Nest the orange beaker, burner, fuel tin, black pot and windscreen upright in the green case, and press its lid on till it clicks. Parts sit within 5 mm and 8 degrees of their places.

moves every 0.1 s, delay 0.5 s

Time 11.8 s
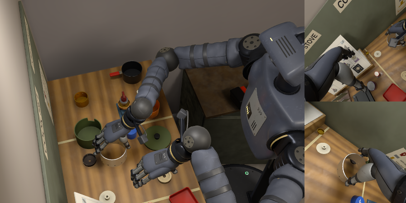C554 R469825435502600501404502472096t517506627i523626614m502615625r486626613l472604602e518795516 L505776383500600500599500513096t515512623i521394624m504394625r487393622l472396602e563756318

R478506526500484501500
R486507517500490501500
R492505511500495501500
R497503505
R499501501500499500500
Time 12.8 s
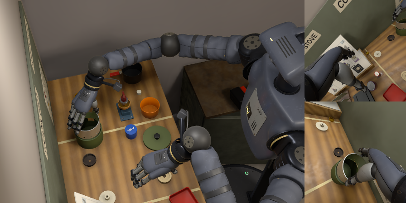C554 R443825465501600501442502418096t517506627i523626614m502615625r486626613l472604602e520790528 L505776383500600500599500513096t515512623i521394624m504394625r487393622l472396602e563756318

R500506501
R500508501
R501511500
R501513500
R500515500
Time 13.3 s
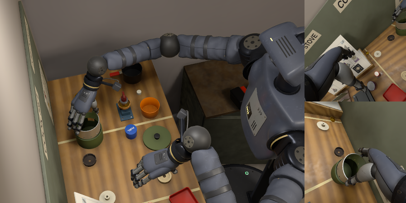C554 R443825465502600502444503417096t517506627i523626614m502615625r486626613l472604602e519789527 L505776383500600500599500513096t515512623i521394624m504394625r487393622l472396602e563756318

R500515500
R500514500
R500510500
R501507500
Re499498502
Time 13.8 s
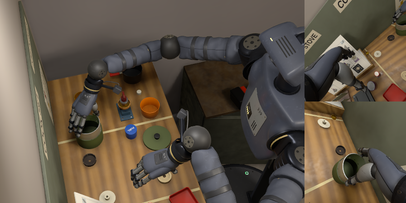C554 R443831465502600502444503417096t517506627i523626614m502615625r486626613l472604602e520792526 L505776383500600500599500513096t515512623i521394624m504394625r487393622l472396602e563756318

hold
hold
hold
Rt500498500i500501499m500506498
hold
